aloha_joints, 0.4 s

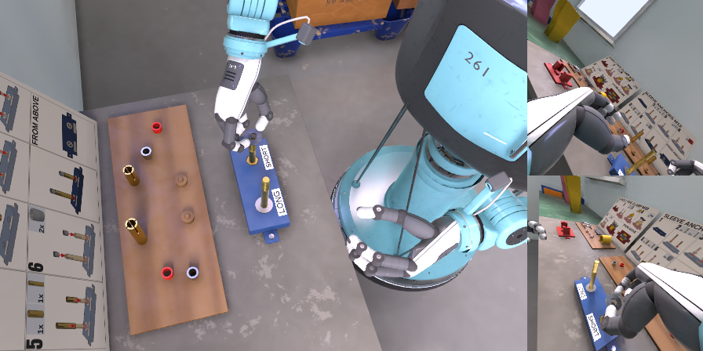R joints 40 67 -32 130 62 -60 50, 462 -216 94, -6 37 -93, 99 16 1, 13, tips 17 27 107, 17 65 109, 6 44 68. L joints 1 14 -32 128 -15 -24 109, 459 9 123, 43 -90 0, -90 -43 0, 31, tips 15 -23 124, 21 -70 125, 4 -70 125. Torso joints 227. Base. Camera 722 67 720, -32 -32 -89, -74 68 3
[0.023, 0.236, -0.552, 2.241, -0.254, -0.418, 1.905, 0.33, 0.015, -0.023, 0.124, 0.021, -0.070, 0.125, 0.004, -0.070, 0.125, 0.703, 1.172, -0.567, 2.271, 1.087, -1.053, 0.875, 0.13, 0.017, 0.027, 0.107, 0.017, 0.065, 0.109, 0.006, 0.044, 0.068, 0.227, 0.000, 0.000, 0.000]

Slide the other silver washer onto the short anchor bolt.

[0.023, 0.236, -0.553, 2.241, -0.254, -0.418, 1.905, 0.33, 0.015, -0.024, 0.124, 0.021, -0.069, 0.126, 0.004, -0.070, 0.125, 0.657, 1.162, -0.585, 2.250, 1.041, -1.007, 0.863, 0.10, 0.017, 0.028, 0.105, 0.018, 0.061, 0.107, 0.006, 0.044, 0.067, 0.227, 0.000, 0.000, 0.000]
